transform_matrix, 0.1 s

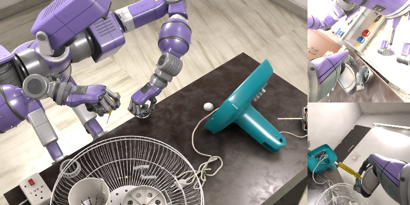R 519 -11 292, 48 39 -78, 52 60 61, 2, tips 19 34 106, 19 56 108, 6 45 63, -10 43 55. L 386 174 30, 18 -14 -97, 27 96 -9, 5, tips 17 -32 106, 18 -62 108, 7 -43 74, -10 -40 66. Camera 1203 -369 1143, -55 40 -73, 61 79 -3
right matrix: -0.707 0.516 0.483 0.519 0.702 0.596 0.390 -0.011 -0.087 0.615 -0.784 0.292; gripper: 0.002; thumb: 0.019 0.034 0.106; index: 0.019 0.056 0.108; middle: 0.006 0.045 0.063; ring: -0.010 0.043 0.055
left matrix: -0.946 0.272 0.179 0.386 0.249 0.958 -0.140 0.174 -0.210 -0.088 -0.974 0.030; gripper: 0.005; thumb: 0.017 -0.032 0.106; index: 0.018 -0.062 0.108; middle: 0.007 -0.043 0.074; ring: -0.010 -0.040 0.066

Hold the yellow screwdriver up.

right gripper: 0.001; thumb: 0.020 0.040 0.104; index: 0.020 0.049 0.103; ring: -0.010 0.042 0.056
left matrix: -0.946 0.271 0.179 0.387 0.249 0.958 -0.140 0.174 -0.210 -0.088 -0.974 0.033; gripper: 0.010; thumb: 0.017 -0.026 0.107; index: 0.017 -0.068 0.108; middle: 0.007 -0.044 0.073
